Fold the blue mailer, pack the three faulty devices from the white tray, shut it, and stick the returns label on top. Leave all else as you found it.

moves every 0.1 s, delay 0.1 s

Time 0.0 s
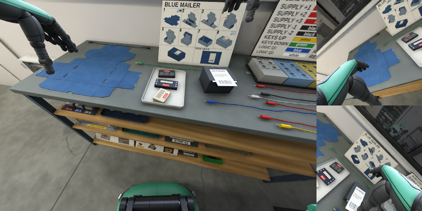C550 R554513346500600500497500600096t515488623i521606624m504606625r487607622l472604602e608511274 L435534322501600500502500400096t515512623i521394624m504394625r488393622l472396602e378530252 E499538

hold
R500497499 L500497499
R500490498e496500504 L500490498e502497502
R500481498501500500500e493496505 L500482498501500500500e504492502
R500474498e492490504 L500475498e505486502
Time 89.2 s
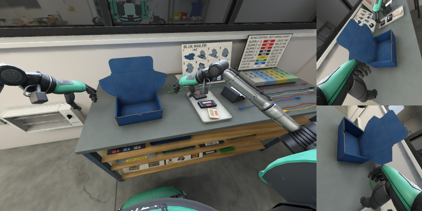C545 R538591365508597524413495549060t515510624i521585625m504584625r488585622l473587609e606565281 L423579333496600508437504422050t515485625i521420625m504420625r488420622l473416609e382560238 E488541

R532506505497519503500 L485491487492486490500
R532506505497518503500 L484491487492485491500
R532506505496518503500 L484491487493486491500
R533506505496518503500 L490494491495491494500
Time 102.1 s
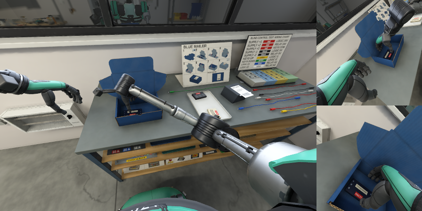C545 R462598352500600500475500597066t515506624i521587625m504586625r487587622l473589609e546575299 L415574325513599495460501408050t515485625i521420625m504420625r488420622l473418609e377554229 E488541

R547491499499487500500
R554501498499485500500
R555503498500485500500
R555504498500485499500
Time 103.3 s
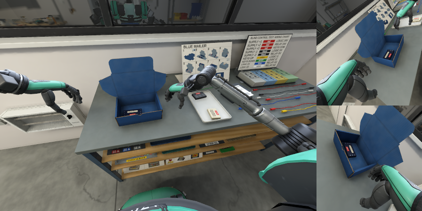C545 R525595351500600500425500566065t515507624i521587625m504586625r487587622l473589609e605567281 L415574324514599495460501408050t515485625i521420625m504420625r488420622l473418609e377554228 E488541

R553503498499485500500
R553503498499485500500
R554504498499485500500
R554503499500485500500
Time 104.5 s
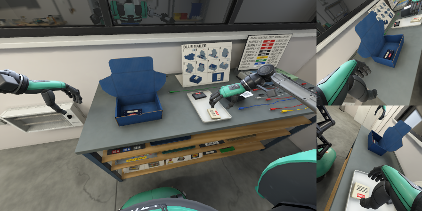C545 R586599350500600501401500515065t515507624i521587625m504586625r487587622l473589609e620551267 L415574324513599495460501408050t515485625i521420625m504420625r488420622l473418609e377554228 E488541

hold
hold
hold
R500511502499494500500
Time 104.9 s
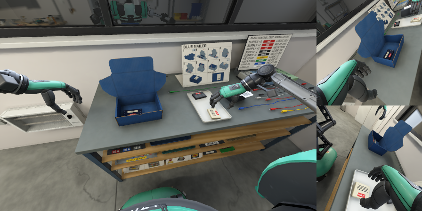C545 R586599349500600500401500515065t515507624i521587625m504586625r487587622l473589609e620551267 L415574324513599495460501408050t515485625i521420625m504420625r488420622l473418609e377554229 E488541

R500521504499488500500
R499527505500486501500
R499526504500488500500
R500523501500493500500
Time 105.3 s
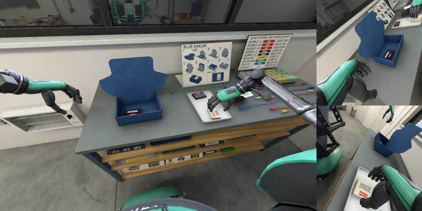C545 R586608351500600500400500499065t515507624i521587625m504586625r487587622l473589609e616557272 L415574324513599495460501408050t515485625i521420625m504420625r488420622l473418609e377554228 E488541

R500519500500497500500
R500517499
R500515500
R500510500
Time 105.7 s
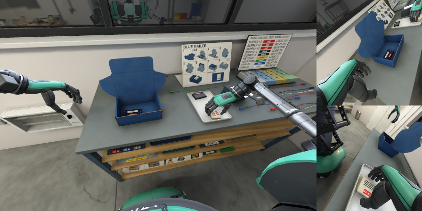C545 R586616351500600499400500494065t515507624i521587625m504586625r487587622l473589609e613562274 L415574324513599495460501408050t515485625i521420625m504420625r488420622l473418609e377554229 E488541

hold
R500500500m500501500
hold
Rt500503500i500497500m500497500r500497500l500497500
Rt500505500i500495500m500495500r500495500l500495500
Ri500495500r500495500l500495500
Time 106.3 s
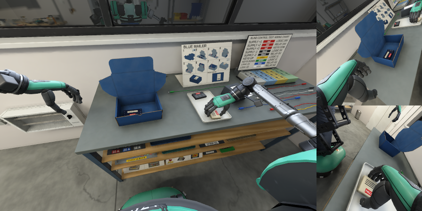C545 R586618351500600500400500494064t515507624i521586625m504586625r487587622l473588609e612562274 L415574324513599495460501408050t515485625i521420625m504420625r488420622l473418609e377554229 E488541

Rt500504500i500495500m500495500r500495500l500495500
Rt500504500i500495500m500495500r500495500l500495500
Rt500504500i500495500m500495500r500495500l500495500
Rt500499500i500495500m500501500r500495500l500495500
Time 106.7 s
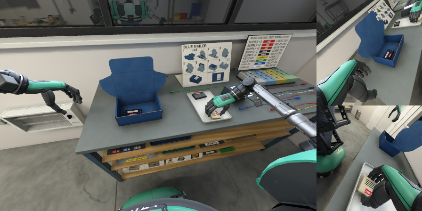C545 R586618351500600500400500494053t515512624i521580625m504580625r487580622l473581609e612562274 L415574324513599495460501408050t515485625i521420625m504420625r488420622l473418609e377554229 E488541

Rt500504500i500498500m501500500r500499500l500497500
Rt500514498i500495499m500498499r500499500
Rt501524496i500491498m500494499r501498499
Rt501524496i500489498m500494499r501497499
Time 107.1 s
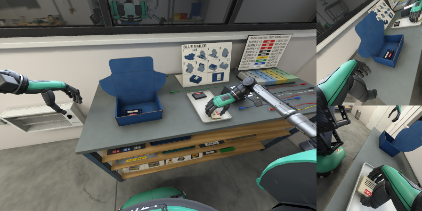C545 R586618351500600500400500494052t515512624i521579625m504579625r487578622l473576609e612562274 L415574324513599495460501408050t515485625i521420625m504420625r488420622l473418609e377554229 E488541

Rt501524496i500486498m500492499l500499500
R500498500
R500492500
R500484500t500524496
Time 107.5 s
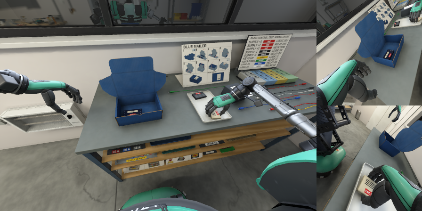C545 R586617351500600499400500494050t516514624i521579625m504579625r488578621l473575609e612562274 L415574324513599495460501408050t515485625i521420625m504420625r488420622l473418609e377554229 E488541

R499472500500501500500
R495464501500503500500
R485465503500508500500
R475472505500514500500e507490496
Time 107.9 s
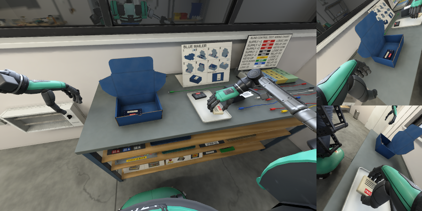C545 R584606352500600500400500498050t516514624i521579625m504578625r488578621l473575609e614559274 L415574324513599495460501408050t515485625i521420625m504420625r488420622l473418609e377554229 E488541

R469481506500518500500
R468486507500519500500
R468488508500519500500
R468489507500519500500
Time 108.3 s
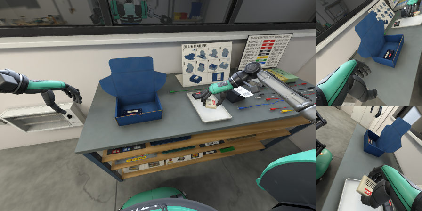C545 R572597354500600499403500523049t516514624i521579625m504578625r488578621l473575609e616556272 L415574324513599495460501408050t515485625i521420625m504420625r488420622l473418609e377554229 E488541

R467489507501519500500
R465489507501519500500
R462490506501520501500
R459492505500520501500
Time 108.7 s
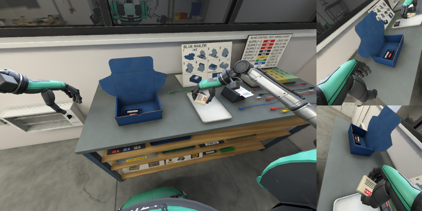C545 R557593357500600500412501548049t516514624i521579625m504578625r488578621l473575609e616557273 L415574324513599495460501408050t515485625i521420625m504420625r488420622l473418609e377554229 E488541

R455493504500519500500
R450495503500518500500
R447497502501518500500
R445499501501517500500
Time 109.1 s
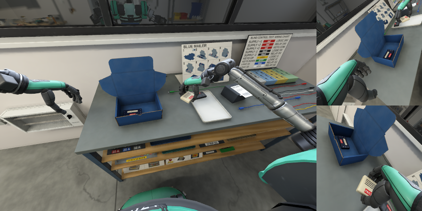C545 R538591359500600499428500570049t516514624i521579625m504578625r488578621l473575609e610561279 L415574324513599495460501408050t515485625i521420625m504420625r488420622l473418609e377554229 E488541

R445499500501517500500
R445499499500517500500
R445499500500516500500
R445500500501516500500
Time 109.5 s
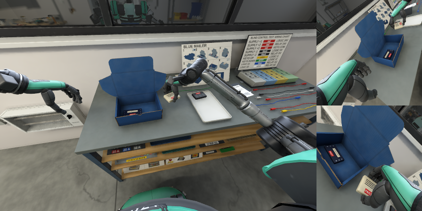C545 R515590358500600499447501585049t516514624i521579625m504578625r488578621l473575609e595568289 L415574324513599495460501408050t515485625i521420625m504420625r488420622l473418609e377554229 E488541

R445500500501516500500
R446502499501516500500t499524495m501492498r500497500
R451509500500515500500
R460520500500512500500
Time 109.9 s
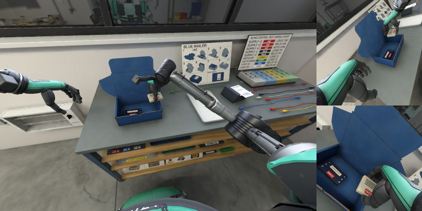C545 R492591358500600500468500595049t515514624i521578625m504578625r487579622l473575609e574572298 L415574324513599495460501408050t515485625i521420625m504420625r488420622l473418609e377554229 E488541

R476532500501507500500
R491541499501503501500e496511492
R499543499
R501539500
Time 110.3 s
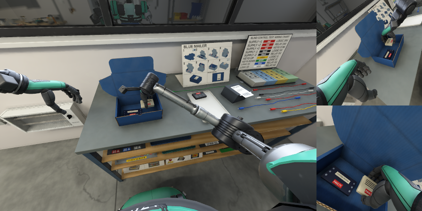C545 R483605358500600500477500597049t515514624i521578625m505578625r487579622l473575609e564576298 L415574324513599495460501408050t515485625i521420625m504420625r488420622l473418609e377554228 E488541

R501531500500500500500
R500521500
R500512499
hold
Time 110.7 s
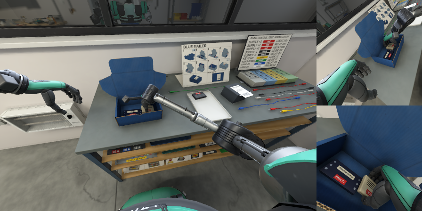C545 R483615359499600500477499597049t514513624i521578625m505578625r487579622l473575609e564580295 L415574325513599495460501408050t515485625i521420625m504420625r488420622l473418609e377554229 E488541

Rt503524496i500488499m500493499
hold
R501507499
R503504500
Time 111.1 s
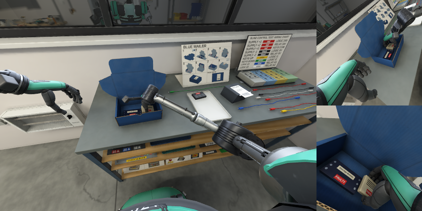C545 R483615359499600501477499597050t514514624i521578625m504579625r487579622l473575609e564580295 L415574325513599495460501408050t515485625i521420625m504420625r488420622l473418609e377554229 E488541

R505501500
R506504501
R506507501
hold
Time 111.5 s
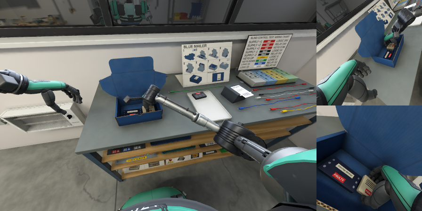C545 R485616359499600500477500597050t516514624i521579626m504579625r487578622l473575609e566580294 L415574324513599495460501408050t515485625i521420625m504420625r488420622l473418609e377554228 E488541

hold
hold
hold
Rt500518498i499490499m500494499
Rt500506500i500497500m500498500r500499500
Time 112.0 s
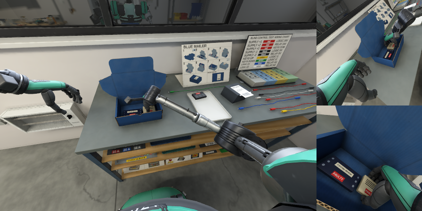C545 R485617359500600500477500597050t516514624i521579626m504579625r487578622l473575609e566580294 L415574324513599495460501408050t515485625i521420625m504420625r488420622l473418609e377554229 E488541

Rt500499500i500501500m500501500r500501500l500501500
Rt500499500i500501500r500502500l500502500
Rt500499500i500502500m500502500r500502500l500503500
R500497500t500498500i500502500m500503500r500503500l500503500
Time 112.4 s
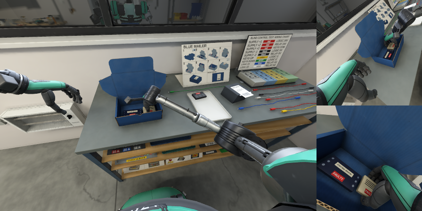C545 R485617359500600500477500597053t516512624i521580626m504580625r487579622l473576609e566580294 L415574324513599495460501408050t515485625i521420625m504420625r488420622l473418609e377554229 E488541

R500488500t500496500i500505500m500504500r500504500l500504500
R500477500t500497500i500504500r500504500l500505500
R500464500t500499500i500502500l500507500
R501454501t499501500e499485513
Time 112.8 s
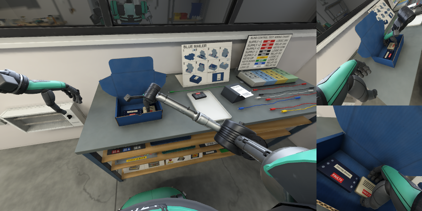C545 R485613359499600500477500597061t516508624i521584626m504584625r487584622l473581609e566579295 L415574324513599495460501408050t515485625i521420625m504420625r488420622l473418609e377554228 E488541

R508451503e503482513
R518456506500499500500
R533474512
R544493516500498500500
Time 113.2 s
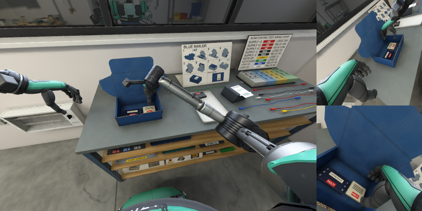C545 R489594360499600500477500597060t515509624i521585626m504584625r487585622l473587609e568573300 L415574324514599495460501408050t515485625i521420625m504420625r488420622l473418609e377554228 E488541

R551504518499498500500
R551505518499498500500
R551505518500498500500
R551505518500498500500
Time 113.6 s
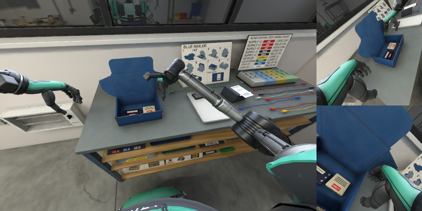C545 R508593368499600500474500597060t515509624i521585626m504584625r487585622l473587609e581571296 L415574324513599495460501408050t515485625i521420625m504420625r488420622l473418609e377554228 E488541

R551505518500498500500e529490489
R551505519500498500500
R551504519500498500500
R550505518500498500500
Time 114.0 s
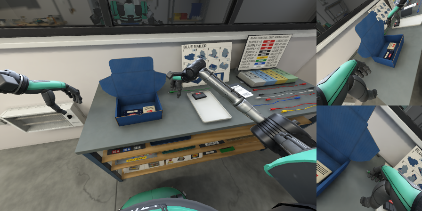C545 R530595376499600500471500596060t515509624i521585626m504584625r487585622l473587609e593568291 L415574325513599495460501408050t515485625i521420625m504420625r488420622l473418609e377554229 E488541

R550505518500498500500
R551505518500498500500
R551504519500498500500
R549504518500498500500
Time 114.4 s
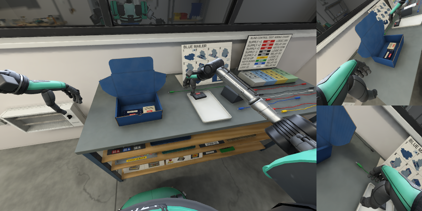C545 R551597383499600499468500595060t515509624i521585626m504584625r487585622l473587609e600565288 L415574325513599495460501408050t515485625i521420625m504420625r488420622l473418609e377554229 E488541

R543503516
R535503512501499500500
R521502507
hold
